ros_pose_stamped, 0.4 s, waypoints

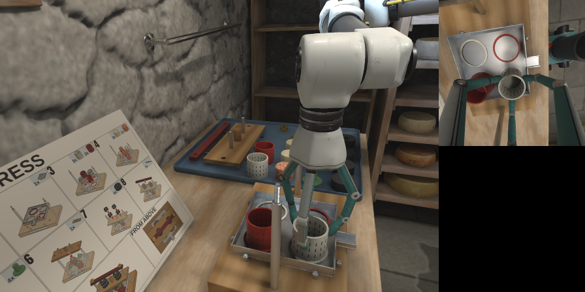R 426 29 83, 0 0 -100, -75 66 0, 54, tips 0 -34 199, 30 16 199, -28 16 199. Base. Camera 432 450 453, 31 -85 -43, -95 -31 -6
pose: {position: {x: 0.4256, y: 0.0290, z: 0.0834}, orientation: {x: 0.413, y: -0.911, z: -0.001, w: 0.001}}
gripper: {position: 0.0540}
thumb: {thumb_x: 0.0000, thumb_y: -0.0338, thumb_z: 0.1988}
index: {index_x: 0.0295, index_y: 0.0164, index_z: 0.1992}
middle: {middle_x: -0.0280, middle_y: 0.0165, middle_z: 0.1992}
base: {forward: 0.0000, left: 0.0000, turn_left: 0.000}

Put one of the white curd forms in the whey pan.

pose: {position: {x: 0.4264, y: 0.0290, z: 0.0827}, orientation: {x: 0.413, y: -0.911, z: 0.000, w: 0.001}}
gripper: {position: 0.0550}
thumb: {thumb_x: 0.0000, thumb_y: -0.0350, thumb_z: 0.1988}
index: {index_x: 0.0304, index_y: 0.0166, index_z: 0.1991}
middle: {middle_x: -0.0295, middle_y: 0.0160, middle_z: 0.1992}
base: {forward: 0.0000, left: -0.0001, turn_left: 0.000}
